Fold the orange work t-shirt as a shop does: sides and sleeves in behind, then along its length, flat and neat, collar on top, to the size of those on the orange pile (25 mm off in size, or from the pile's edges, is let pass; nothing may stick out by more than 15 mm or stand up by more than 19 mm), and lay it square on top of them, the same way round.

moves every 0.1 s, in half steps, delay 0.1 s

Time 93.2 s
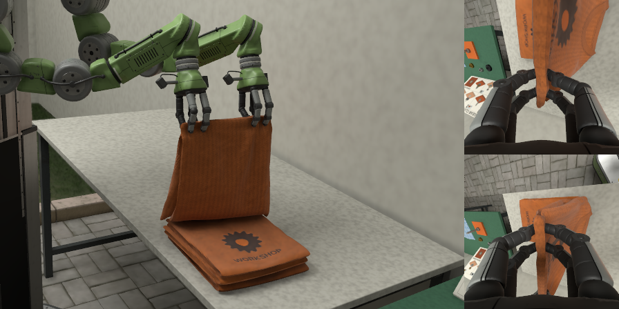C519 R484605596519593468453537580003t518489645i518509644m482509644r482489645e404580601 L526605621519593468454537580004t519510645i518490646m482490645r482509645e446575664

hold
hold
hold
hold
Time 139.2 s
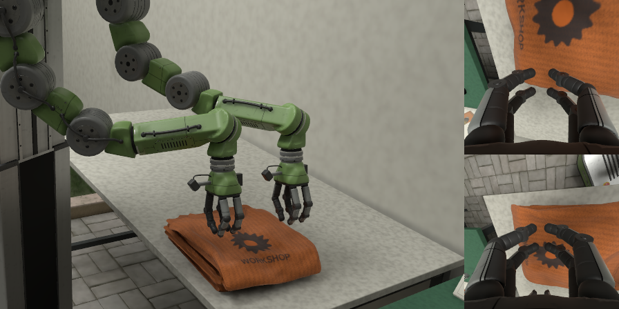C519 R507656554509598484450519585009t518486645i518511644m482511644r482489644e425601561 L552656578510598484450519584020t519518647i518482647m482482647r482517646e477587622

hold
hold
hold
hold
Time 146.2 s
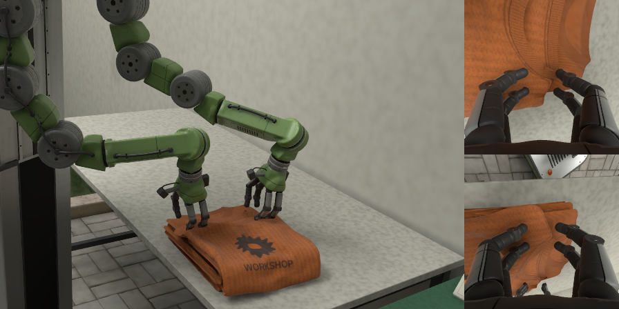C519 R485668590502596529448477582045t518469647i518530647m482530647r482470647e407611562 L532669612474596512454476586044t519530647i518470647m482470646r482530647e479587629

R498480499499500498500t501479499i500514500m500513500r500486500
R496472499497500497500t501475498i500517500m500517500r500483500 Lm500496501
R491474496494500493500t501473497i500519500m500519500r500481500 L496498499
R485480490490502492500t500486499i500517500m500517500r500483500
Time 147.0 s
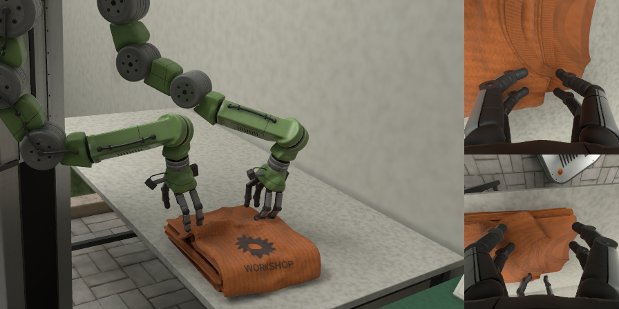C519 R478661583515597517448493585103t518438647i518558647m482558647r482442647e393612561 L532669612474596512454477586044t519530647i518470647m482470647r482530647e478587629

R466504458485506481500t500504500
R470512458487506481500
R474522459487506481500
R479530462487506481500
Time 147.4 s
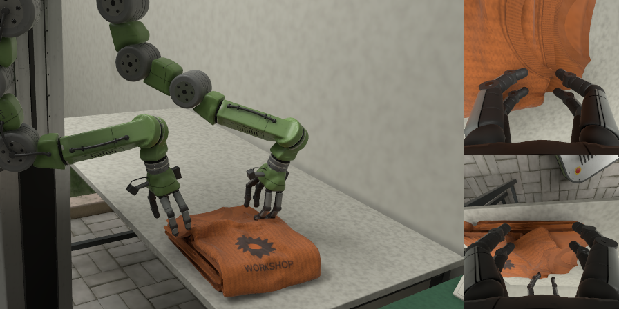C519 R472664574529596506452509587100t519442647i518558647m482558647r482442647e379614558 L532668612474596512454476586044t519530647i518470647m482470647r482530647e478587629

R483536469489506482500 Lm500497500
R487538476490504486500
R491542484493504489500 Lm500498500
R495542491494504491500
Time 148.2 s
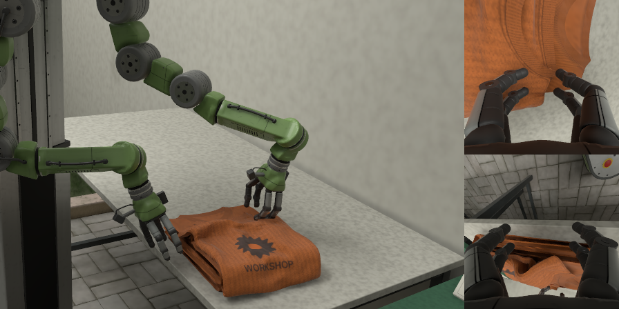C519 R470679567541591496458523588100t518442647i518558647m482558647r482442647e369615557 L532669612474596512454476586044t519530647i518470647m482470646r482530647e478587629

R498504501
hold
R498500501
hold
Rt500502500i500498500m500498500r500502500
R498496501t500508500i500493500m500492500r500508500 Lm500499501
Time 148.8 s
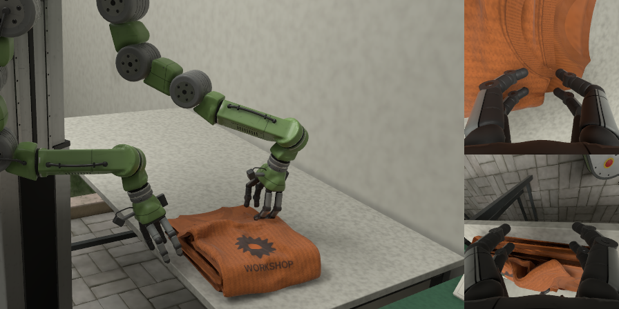C519 R470679567541591496458523588099t519442647i518557647m482558647r482442647e369615557 L532669612474596512454476586044t519530647i518470647m482470646r482530647e478587629

R498492501t500511500i500489500m500489500r500511500
R498484501t500510500i500489500m500488500r500512500
R497478503501498502500t500507500i500489500m500488500r500512500
R499470504503498503500t500504500i500489500m500488500r500512500
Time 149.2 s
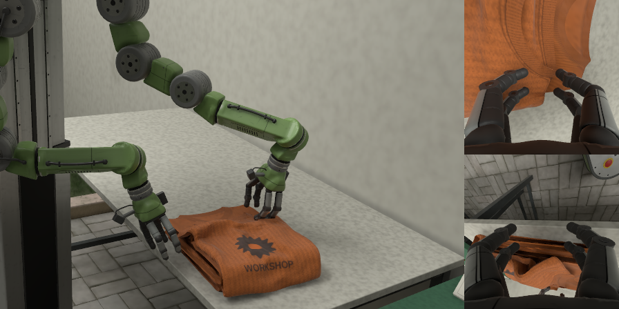C519 R470676568541591496458522588076t518454647i518546647m482545647r482455647e369614557 L532668612474596512454476586044t519530647i518470647m482470647r482530647e478587629

R502466506504498505500t500504500i500488500m500488500r500512500
R503462510502498508500t500506500i500488500m500488500r500512500
R505460511502498508500t500507500i500495500m500495500r500505500
R511458516503498510500t500511500i500495500m500495500r500505500 Lm500498500
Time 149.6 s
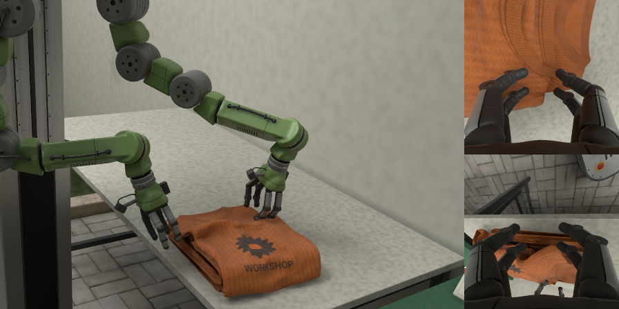C519 R471669569536593499455519587057t518460647i518533647m482532647r482467647e372614557 L532668612474596512454476586044t519530647i518470647m482470647r482530647e478587629

R515460519504498514500t500503500i500495499m500495499r500505499
R521464523502498516500t500510498i500481495m500481495r500519495
R526466526500498516500t500503500i500498500m500499500r500501500 L496500501499500498500
R529476530501498518500t500508499i500493499m500493499r500507499 L496502501496500495500
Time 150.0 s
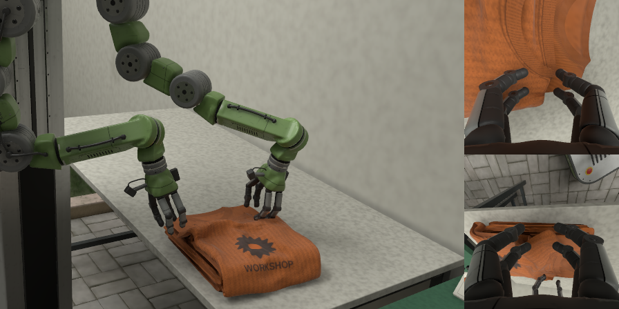C519 R475661574526596500452513587036t518470646i518522644m482521644r482479644e384613559 L532669612474596512454477586044t519530647i518470647m482470647r482530647e478588629

R531484529501498518500t500500501i500508502m500509502r500491502 L496502501496500493500
R533494530501498518500 L494502502495498491500
R536500534499498519500 L492502502495498489500
R534508532499498519500 L492504502494498487500
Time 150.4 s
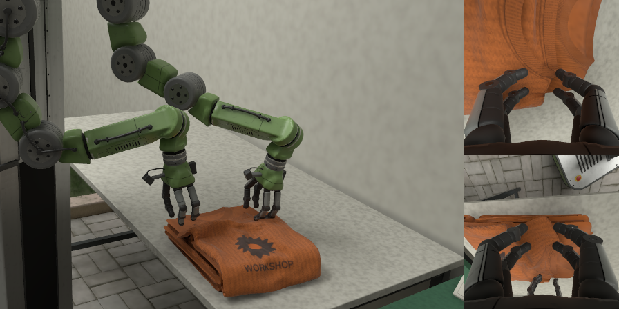C519 R482660581513599501450506586043t518470647i518529646m482529646r482471646e400611563 L532669613481598508452483586044t519530647i518470647m482470647r482530647e472591632

R531512529498500517500 L494504502494500487500
R523520523500500515500 L494504502494500487500
R515526517499500511500 L492506502494500487500
R505534511500500506500 L492506502494498487500
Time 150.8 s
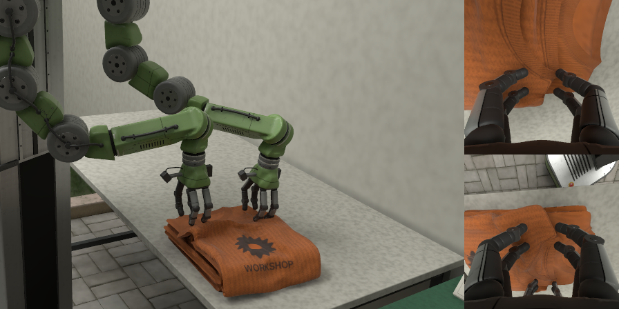C519 R487664586501600500449501586044t518470647i518529646m482530646r482470646e412608567 L531670613490599504450492586044t519530647i518470647m482470647r482530647e465595634

R498532509501500502500 L492506502494498487500
R495528505 L494506502495500489500
R493522504 L494504502497500490500
R495514504 L496504501498500494500m500499500
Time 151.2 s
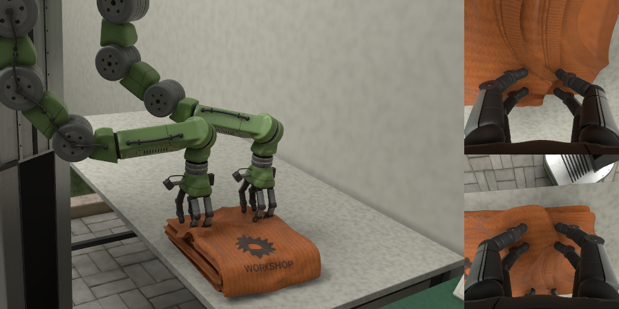C519 R487670587500600500449501586044t518470647i518529646m482530646r482470646e412608567 L531671613499600500449499586044t519530647i518470647m482469647r482530647e459598637

R495510504 L496504501
Rt500501500 Lm500500501
Rr500502501 L498502501500500500500m500500501
hold
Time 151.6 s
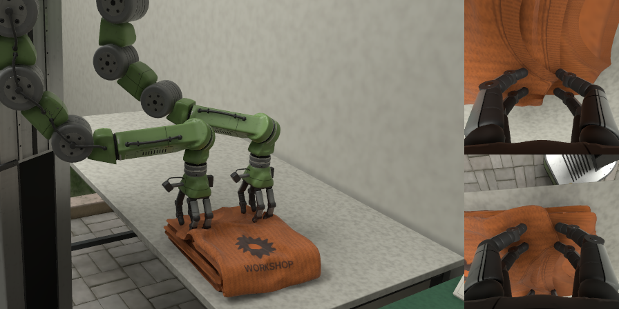C519 R487671588501600499450501586044t519469647i518529646m482530646r482469646e412609567 L531671613500600500449500586044t519530647i518470647m482469647r482530647e458598637

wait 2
Rr500502500
R496506499r500503500
hold
R494506502 L496504501m500501500
R495506504 L495504504
R492506508 L491504506
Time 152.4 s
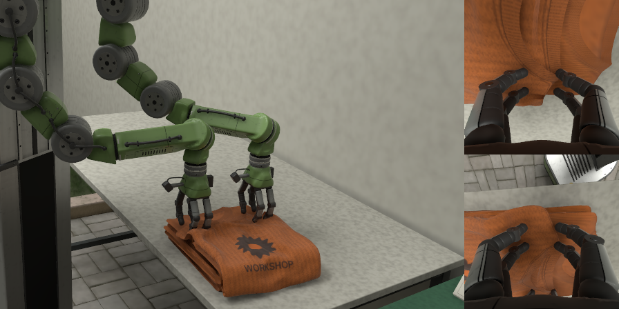C519 R487671588501600499450501586043t519470647i518529646m482530646r482469647e412609567 L530671613501600500449501586044t519530647i518470647m482470647r482530647e457598637

R491506511r500503500 L491504511
R488506516 L490502515
R484506519 L488502518m500499500
R482504519r500505500 L486502518
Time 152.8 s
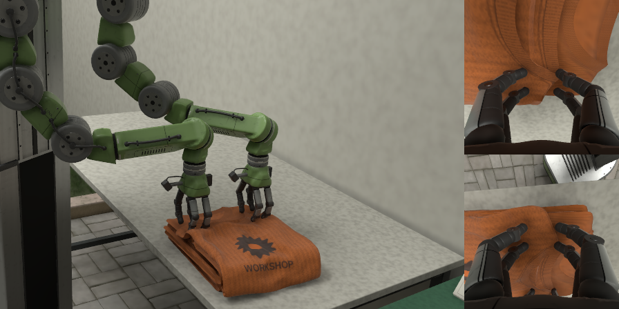C519 R486671590501600499450501586043t519470647i518529646m482530646r482468647e411609568 L529672616500600499449501586045t519530647i518469647m482470647r482530647e455599639

R484504519 L486500518e488510508
R486504518 L486500518i500502500
R486502518 L486500518
R486500518 L486500518m500501500
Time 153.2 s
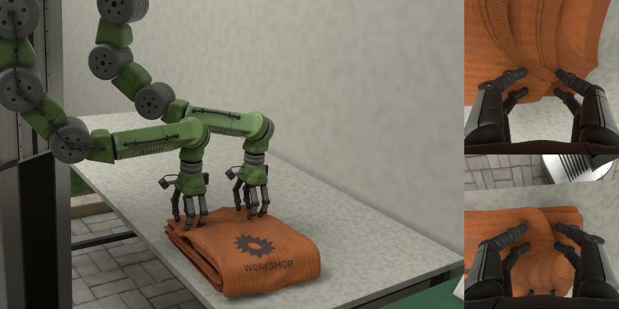C519 R483672594501600499449501586044t519470647i518529646m482530646r482472647e410610569 L526672620500600500449500586044t519530647i518469647m482469647r482530647e452601640

R486500518 L486500516i500502500
R488498518r500500499 L486500516
R488498518r500499499 L486500518
R488500518r500498499 L488498518
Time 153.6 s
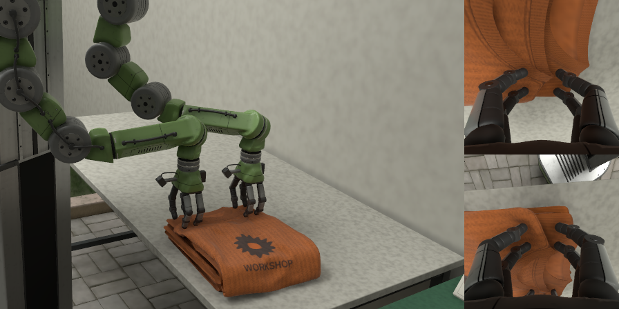C519 R481672598501600500449501586043t519470647i518529646m482530646r482473646e409610570 L524672623500600500449500586044t519530647i518470647m482469647r482530647e449601642

R488500518r500497500 L488500516m500501500
R490500515 L489500513
R491498511 L491500511
R493498506 L492500508
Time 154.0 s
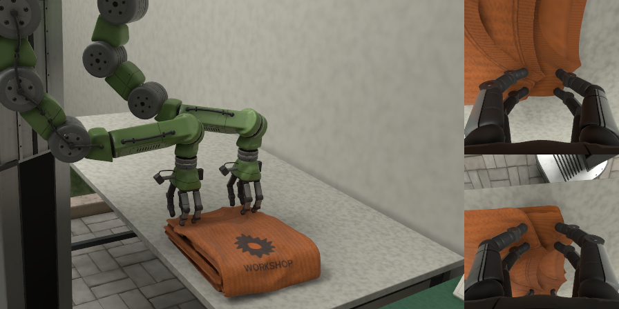C519 R479672602500600500449501586043t519470647i518529646m482530646r482470646e408610570 L522672626500600500449500586044t519530647i518470647m482470647r482530647e447601643

R497498503 Lm500501499
L496500501
R498500501 Li500502499m500501500
Lm500499500
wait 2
R496494499t500497500i500503500m500503500r500497500 Li500501500
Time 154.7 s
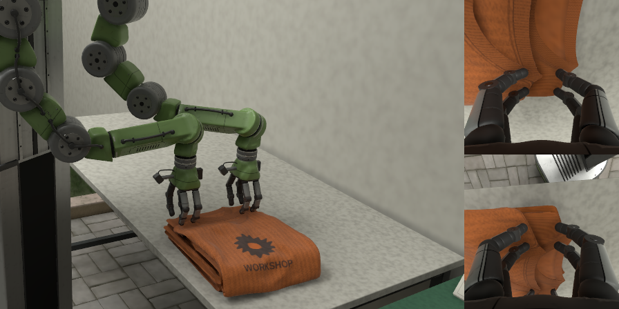C519 R479672602500600500449500586043t519470647i518529646m482530646r482470646e409610571 L522672627500600500449500586043t519530647i518471646m482470646r482530647e447602643

R496488499t500491500i500509500m500509500r500492500
R498480499499500498500t500486500i500514500m500514500r500486500
R497472497499500496500t500483500i500518500m500517500r500483500
R493468496498500494500t500482500i500519500m500519500r500481500
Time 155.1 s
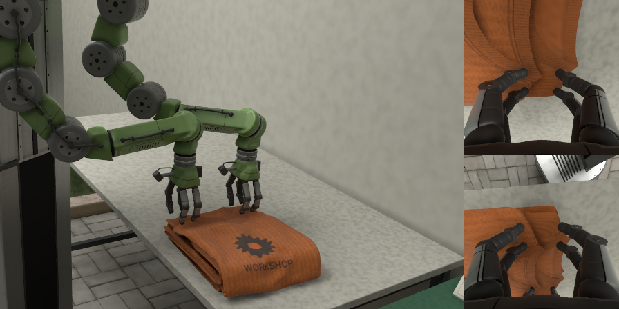C519 R479669602501600500450501586063t519460647i518539647m482539646r482461646e408610570 L522672627500600500449500586043t519530647i518470646m482470646r482530647e447601643

R487470489498500492500t500482500i500519500m500519500r500481500 Li500501501
R480474472499500488500t500485500i500516500m500516500r500484500
R471480456498500486500i500510500 Li500500501
R466484445498500484500
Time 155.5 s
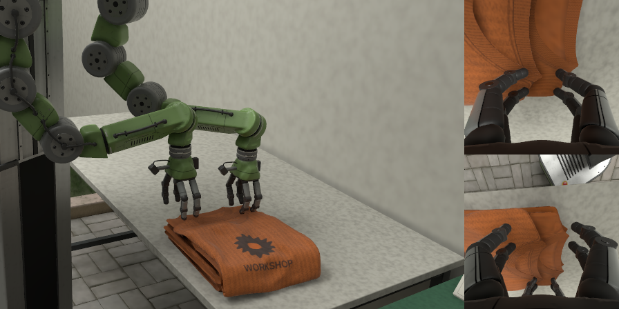C519 R476663598508600499450505586105t519439647i518560647m482560647r482440647e400611567 L522672627500600500449500586043t519530647i518471647m482470646r482530647e447601643

R467490440500502484500
R471498439500502484500
R476506442498502486500
R478512442497502488500
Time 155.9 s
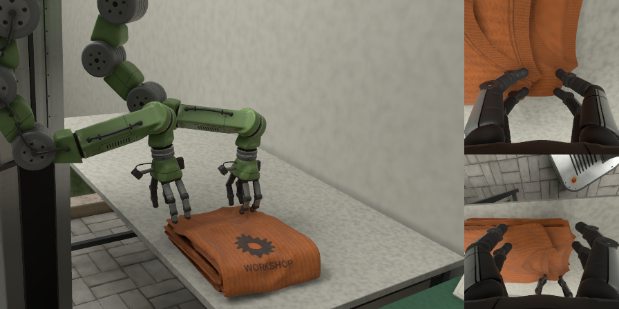C519 R471662586520598498451511587110t519437647i518563647m482563647r482437647e385614560 L522672627500600500449500586043t519530647i518471647m482470646r482530647e447601643

R480516441497502488500
R480522443499500488500
R484526448499500488500 Li500499500
R489530459499502490500
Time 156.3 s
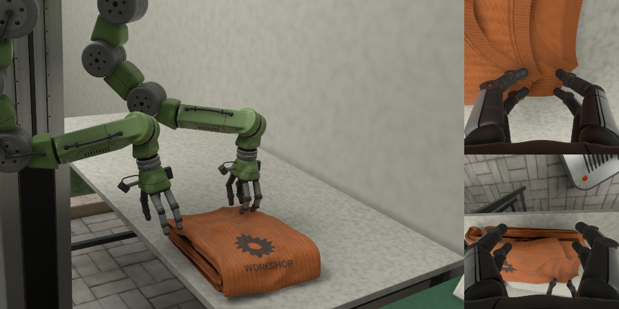C519 R467665574528596497453516587110t519437647i518563647m482563647r482437647e374614557 L522672627500600500449500586043t519530647i518471647m482470646r482530647e447601643

R494534471497502490500
R494538479498502492500
R496542485500500494500 Li500499500
R497540490501500496500
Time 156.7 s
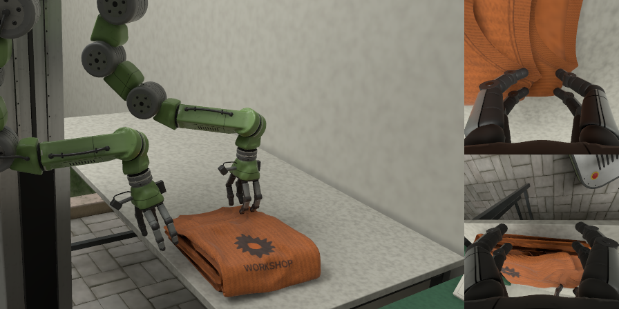C519 R466673568534594496455519587110t519437647i518563647m482563647r482437647e369615557 L522672627500600500449500586043t519530647i518471647m482470646r482530647e447601643

R498534494
R497524497
R498514499499500498500
hold
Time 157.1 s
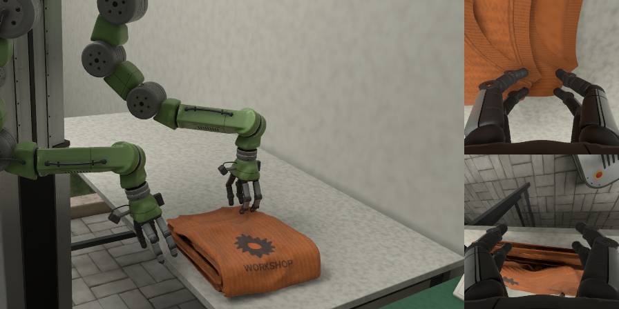C519 R466680566535594497455520587110t519437647i518563647m482563647r482437647e368615557 L522672627500600500449500586043t519530647i518470646m482470646r482530647e447601643

R498500501 Li500498500
hold
hold
R498496501t500507500i500495500m500495500r500506500 L498498501
R498492501t500512500i500490500m500489500r500511500
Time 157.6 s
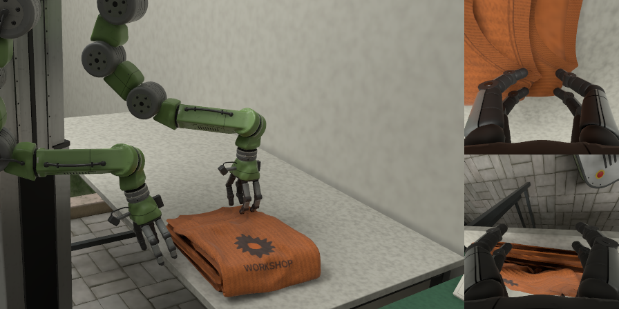C519 R466680566535594496455520587108t519438647i518562647m482562647r482438647e368615557 L522672627500600500449500586044t519530647i518470646m482470646r482530647e447601643

R498484501t500512500i500489500m500488500r500512500
R499478502i500489500m500488500r500512500
R501470504499500502500t500504500i500489500m500488500r500512500
R501464504t500503500i500489500m500488500r500512500 Li500500501
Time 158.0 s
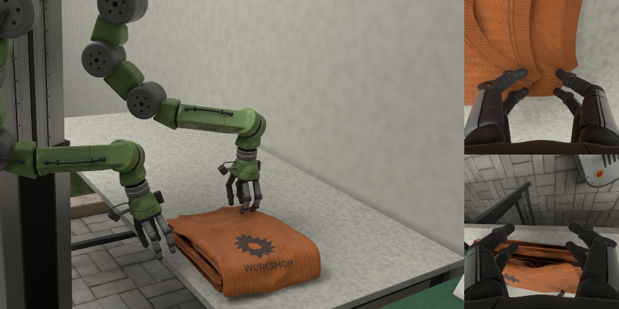C519 R466676567535594496455520587083t519450647i518549647m482548647r482453646e369615557 L522672627500600500449500586045t519530647i518469646m482470646r482530647e447601643

R502462506499500502500t500505500i500489500m500488500r500512500 L498496501
R504462507497500505500t500507500i500488500m500488500r500512500 L498492501
R510462514497500505500t500509500i500488500m500489500r500510500 L498484501
R514464521496500507500t500509500i500495500m500495500r500505500 L498476499499500498500i500501500
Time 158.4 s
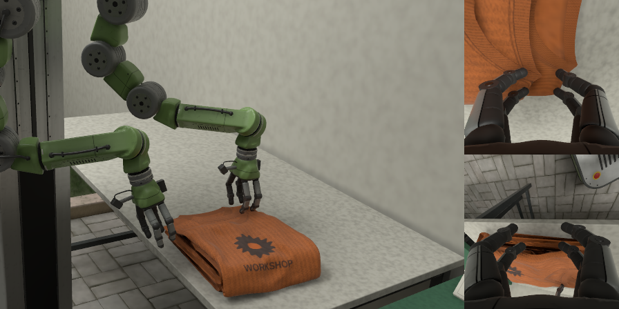C519 R468668568532594495455520587063t519457647i518536647m482534647r482466647e372614557 L522671627500600500449500586045t519530647i518469647m482470646r482530647e447601643

R519468526494500508500t500510500i500495500m500496500r500504500 L499474498497500497500
R527470530494500510500t500501500r500502500 L501476496495500497500
R530476533494500510500t500507498i500486497m500487497r500513497 L508478485493500496500
R530482535494500510500t500503500i500498500m500499500r500501500 L513482478491500496500
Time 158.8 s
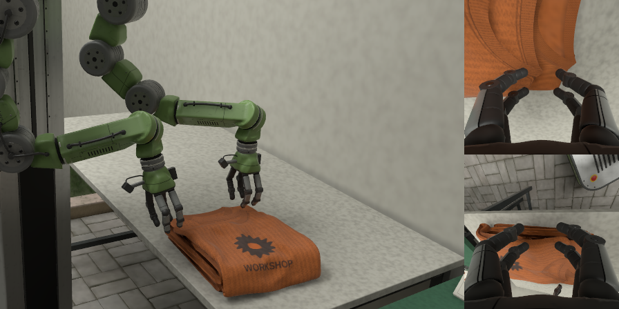C519 R473662574526596491453521586050t519464647i518530647m482529646r482471646e384614559 L523666625502600497449504586044t519530647i518470647m482470646r482530647e446600643

R531490537494500510500t500505500 L517486471490500494500
R531496537495500512500t500503500i500499500m500500501r500500501 L518490468488500493500
R531504537493500512500t500502500i500503500m500503500r500497500 L518494466488500493500
R531510537493500512500m500502500r500498500 L520500466488500493500
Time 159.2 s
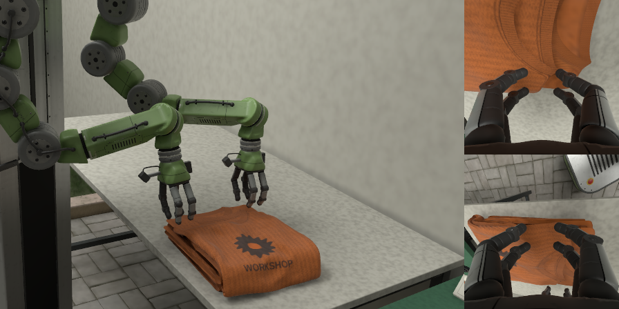C519 R480661582518597486452521585042t519469646i518527646m482527646r482473646e397612564 L527664618507599489450513585044t519530647i518470647m482470646r482530647e447600642

R527516530494500510500t500501500 L518506468490500494500
R520518521496500507500 L517510471490500494500
R511526511497500505500 L509514479
R504532505499500502500 L501518489497500497500
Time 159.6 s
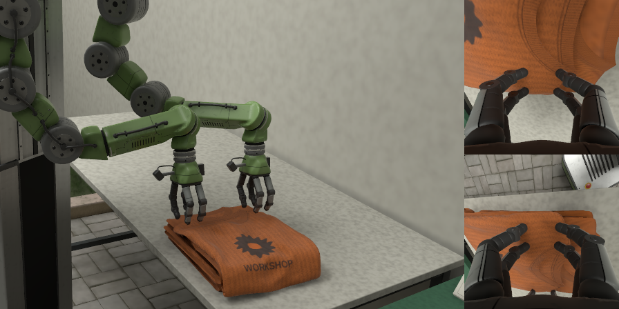C519 R485665587512598482451521584044t519470646i518530646m482530646r482470646e406610569 L531666612510598483450520584044t519530647i518470647m482470646r482530647e450601642

R498530501 L499520496
R498522499500500500500 L498522499
R498514499 L498516499
R498508501 L498510501
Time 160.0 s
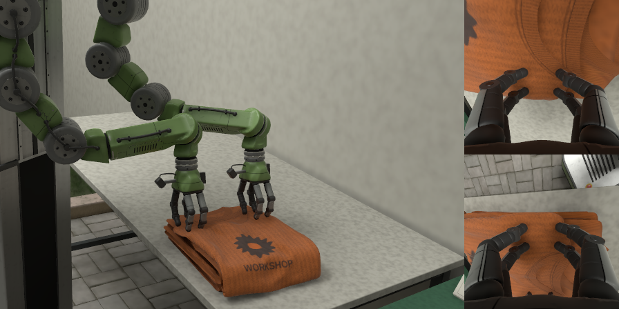C519 R485671587511598482450521584044t519470646i518530646m482530646r482470646e407611569 L531671612511598482450521584044t519530647i518470647m482470646r482530647e450602642

L498504501
R498504499
Lt500501500
Ri500501501 Lr500501500
hold
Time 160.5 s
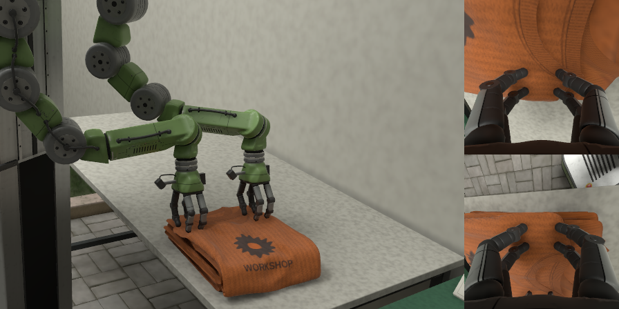C519 R485671587511598482450521584043t519470646i518529646m482529646r482470647e407611569 L531671612511598482450521584044t519530646i518470647m482470646r482530646e450602641

Rr500501501
Rm500502501
hold
R496504501500500500500i500502501r500501500 L497502503t499501501
R495504504 L493502506
R493504506502500501500 L492502508502500501500
R490504509505500503500i500503501m500503501 L491504513505500503500t500503501r500501501
R489504513507500504500i500504501m500504501 L490504515507500504500
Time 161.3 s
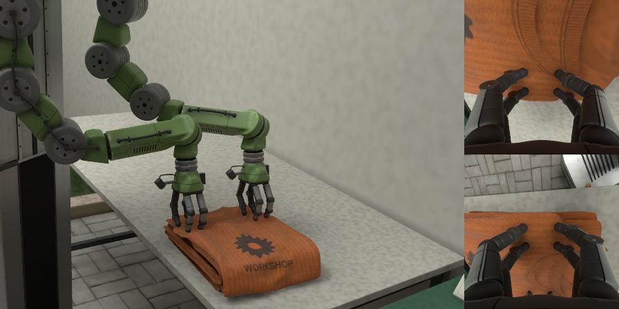C519 R484671588510598484450519584042t519470646i518528646m482528646r482470647e407611569 L530671613510598483450520584042t518528646i518470647m482470646r482530646e450602642

R487506514508500506500r500501499 L488504518510500506500t500505501r500502501
R487506514510500506500i500505501m500505501 L486504518510500506500
R487506514510500508500 L486506516512500507500t500506501
R487508514513500509500i500506501 L486506516512500507500
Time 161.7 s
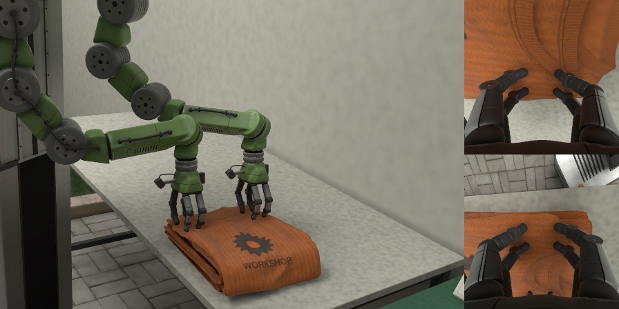C519 R483671591507599490450512585042t519470646i518528646m482528646r482471646e407611569 L529671616507599489449513585042t518528646i518470647m482470646r482529647e450601641

R489508511512500507500m500505501 L488506516512500507500r500503500
R488508509510500508500i500506501m500506501r500499500 L490506515512500507500t501506501r500504500
R490506509508500506500i500506501 L491506511510500506500
R491506506507500504500i500506501 L492506508507500504500
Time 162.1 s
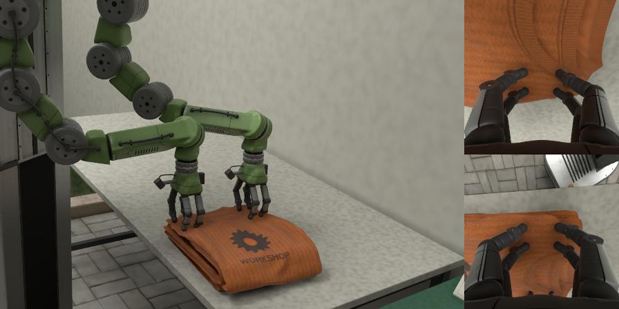C519 R482672593502600497449503586044t519470646i518530647m482529647r482470646e408611568 L527672619502600498449503586044t518530647i518470647m482470646r482530647e452600640

Li500500499
R492506502i500499499m500499500r500502500 L493504506r500501500
Rt500506499i500489498m500490498r500508499 Li500502499r500499500
Rt500512497i500480495m500481495r500516496 Lt500497499i500506499m500504499r500495499
